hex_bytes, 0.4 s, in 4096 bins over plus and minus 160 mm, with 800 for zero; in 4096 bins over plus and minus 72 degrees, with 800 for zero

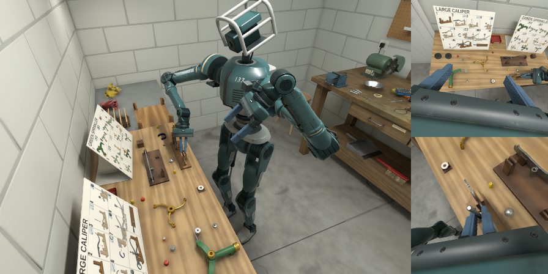R -144 809 1001, -2 79 -61, -100 -1 2, 11. L 74 416 622, -69 72 -8, -11 0 99, 110. Base. Camera 896, -1 58 81, 100 2 0

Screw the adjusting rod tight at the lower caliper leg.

7FC8037FB76D8038C9FFD800800800800800800000800800800
